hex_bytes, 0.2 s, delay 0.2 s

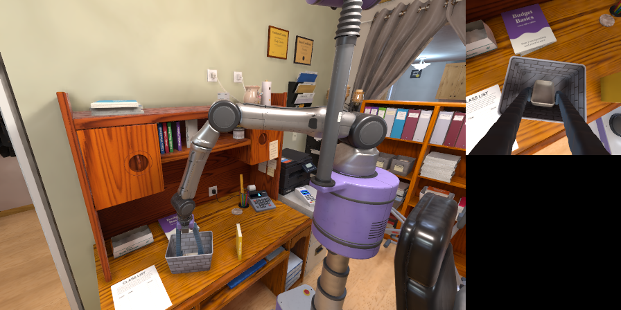R -230 881 868, -2 97 25, 99 -1 12, 89. Camera 957, 0 31 95, 100 -1 0

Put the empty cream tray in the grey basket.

7D27FB8928008008008ED
